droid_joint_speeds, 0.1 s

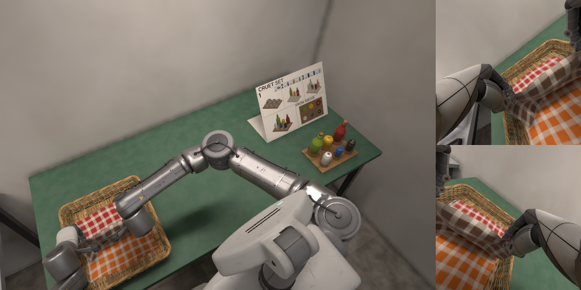R joints 92 2 -85 78 -135 84 -78, 557 226 145, 14 0 -99, 99 0 14, 0, tips 18 46 133, 25 62 136, 7 61 135, -11 56 131. L joints 29 92 -62 125 18 -39 84, 556 427 146, 13 0 -99, -99 0 -13, 0, tips 18 -46 132, 25 -60 135, 7 -59 135, -11 -54 132. Torso joints 766. Base. Camera -24 173 1165, 55 -30 -78, -50 -87 -1

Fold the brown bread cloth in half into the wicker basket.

[0.00, 0.00, 0.00, 0.00, 0.00, 0.00, 0.00, 1.00, 0.000, 0.000, 0.000, 0.000, 0.000, 0.000, 0.000, 0.000, 0.000, 0.000, 0.000, 0.000, 0.13, -0.01, -0.04, -0.06, 0.20, 0.11, -0.21, 1.00, 0.000, 0.000, 0.000, 0.000, 0.000, 0.000, 0.000, 0.000, 0.000, 0.000, 0.000, 0.000, 0.000, 0.000, 0.000, 0.00]
